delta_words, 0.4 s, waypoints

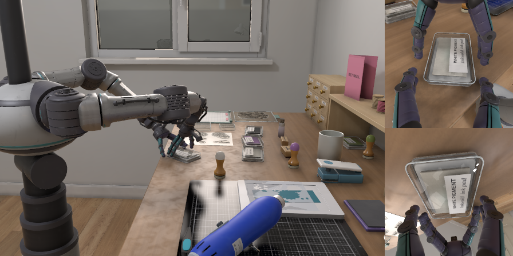R -37 391 1100, -25 94 24, -70 0 -71, 83, tips 0 -49 96, 8 48 97, -8 48 97. L -63 402 1125, 59 64 -49, -69 8 -72, 83, tips 0 50 96, 8 -49 97, -8 -49 97. Camera 1176, 0 28 96, 100 0 0

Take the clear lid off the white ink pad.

R down 10 tipaway 0 close 5t500505500i500495500m500495500 L right 5 down 4 near 5 tipaway 0
